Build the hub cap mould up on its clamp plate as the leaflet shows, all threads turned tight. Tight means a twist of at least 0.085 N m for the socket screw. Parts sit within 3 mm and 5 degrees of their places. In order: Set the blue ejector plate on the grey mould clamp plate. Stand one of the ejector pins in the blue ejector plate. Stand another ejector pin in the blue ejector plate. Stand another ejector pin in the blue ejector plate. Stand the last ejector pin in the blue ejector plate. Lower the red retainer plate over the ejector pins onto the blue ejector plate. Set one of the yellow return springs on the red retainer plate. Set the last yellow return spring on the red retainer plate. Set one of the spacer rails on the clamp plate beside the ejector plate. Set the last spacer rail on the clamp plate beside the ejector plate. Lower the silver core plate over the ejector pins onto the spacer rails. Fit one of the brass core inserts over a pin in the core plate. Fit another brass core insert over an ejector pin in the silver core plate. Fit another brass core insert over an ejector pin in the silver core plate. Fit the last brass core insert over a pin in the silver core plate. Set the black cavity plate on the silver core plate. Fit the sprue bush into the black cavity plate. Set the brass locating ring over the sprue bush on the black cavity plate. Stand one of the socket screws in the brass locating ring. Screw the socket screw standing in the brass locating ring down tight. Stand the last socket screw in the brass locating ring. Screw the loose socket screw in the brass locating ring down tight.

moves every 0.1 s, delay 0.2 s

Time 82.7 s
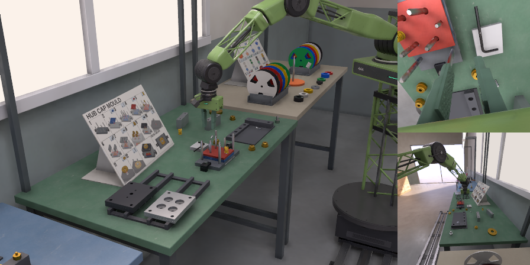C521 R502667693501600500413500549031e589542736

R470505544
R470506544
R471509544
R471512543
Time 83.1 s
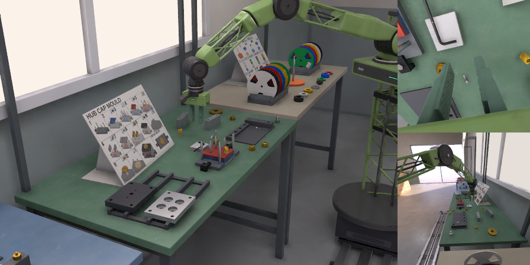C521 R491668710501600500413501549031e582547749

R471514543
R475519537
R481523528
R489519516
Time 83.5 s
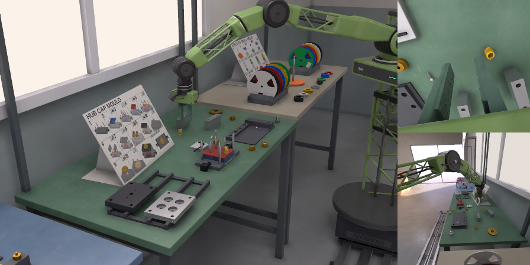C521 R477673731501600500413501549031e574557761

R495510507
hold
hold
hold
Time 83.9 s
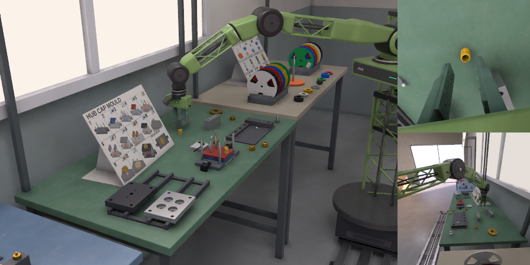C521 R471681739501600500413501549031e571567766

R500510501
R500519502
R499523502
R500520501
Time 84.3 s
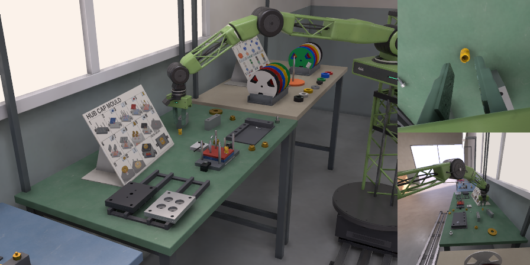C521 R471682739500600500413500549031e571567766

R500516500
R500513500
R501508500
hold
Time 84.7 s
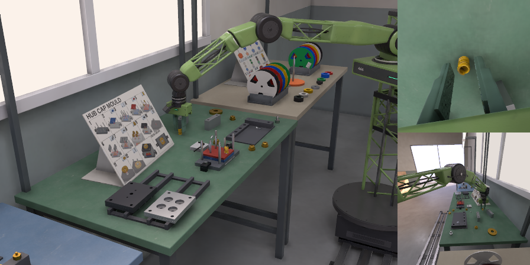C521 R471691740500600500413500549031e570574766

hold
R499500500500500501476
hold
hold
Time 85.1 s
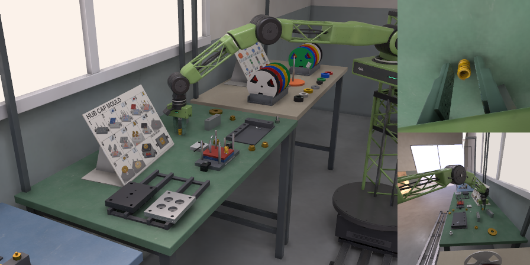C521 R471693740500600500413500549031e570575766

hold
hold
hold
R502485497
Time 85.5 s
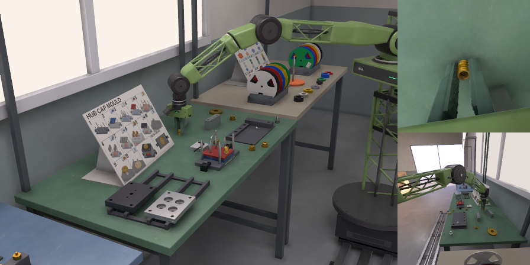C521 R471693740500600500413500549016e570575766

R505471491
R511464479
R516469468
R519474461
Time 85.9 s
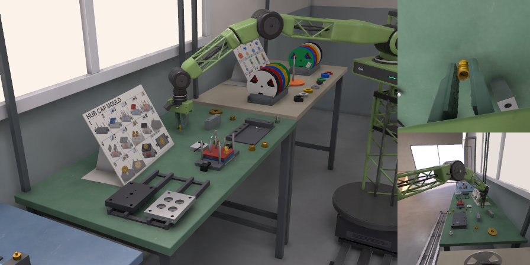C521 R472685737499600500413499549016e571569765

R522478458
R522484456
R523488454
R523490454
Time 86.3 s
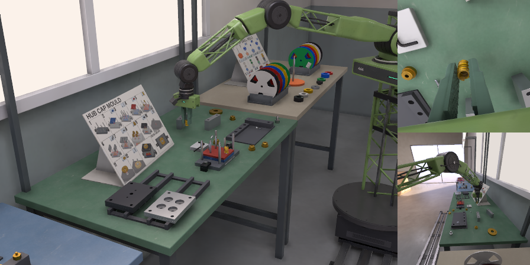C521 R481674720499600500413499549016e576557755

R523491454
R523494454
R523497454
R523500454
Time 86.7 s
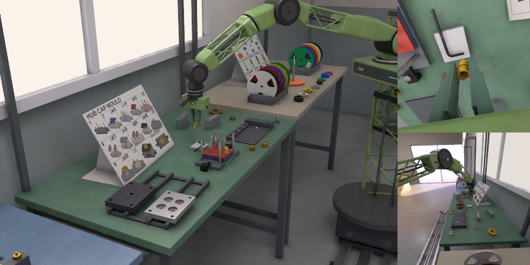C521 R491670700499600500413499549016e583551743

R522503455499500500500
R519509462
R514513472
R508510485
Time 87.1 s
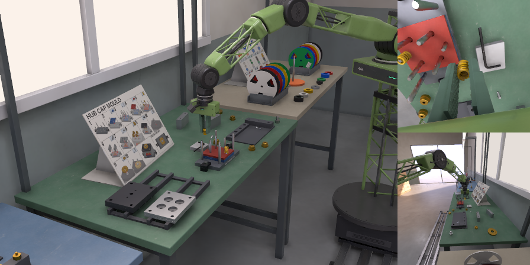C521 R501671680499600500413500549016e589551731

R503504495
hold
hold
hold
